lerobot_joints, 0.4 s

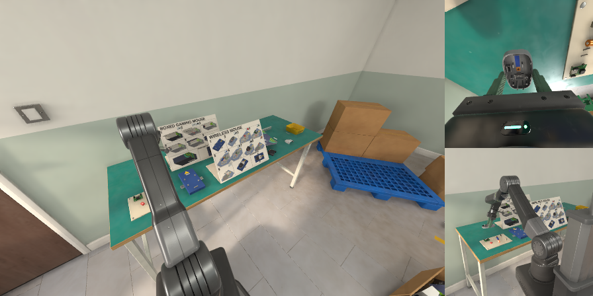R joints -12 60 50 23 67 94, 720 164 64, 0 36 -93, -100 1 0, 57. Torso joints 408. Base. Head -20 34. Camera -84 -29 688, 77 -29 -57, -35 -94 0
{"j1.pos": -12.4, "j2.pos": 59.9, "j3.pos": 50.0, "j4.pos": 22.6, "j5.pos": 66.8, "j6.pos": 94.4, "grip.pos": 52, "t1.pos": 407.7, "forward.pos": 0.0, "left.pos": 0.0, "turn_left.pos": 0.0, "pan.pos": -20.2, "tilt.pos": 34.4}

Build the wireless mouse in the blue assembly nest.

{"j1.pos": -8.5, "j2.pos": 49.1, "j3.pos": 68.0, "j4.pos": 21.9, "j5.pos": 53.2, "j6.pos": 111.3, "grip.pos": 43, "t1.pos": 407.6, "forward.pos": 0.0, "left.pos": -0.1, "turn_left.pos": 0.0, "pan.pos": -20.2, "tilt.pos": 34.4}
